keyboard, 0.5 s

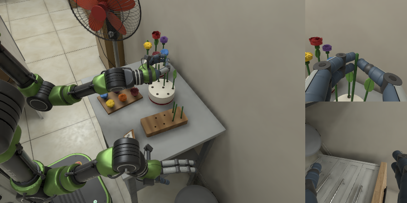R 100 715 272, 87 49 7, 49 -87 4, 126, tips 0 -75 146, 12 74 147, -12 74 147. L 63 591 715, 60 6 80, 80 -1 -60, 2, tips 0 10 145, 12 -9 147, -12 -9 147. Base. Camera 1606, 2 77 64, 100 -2 0

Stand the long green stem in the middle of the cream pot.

L> f3 j1 x1
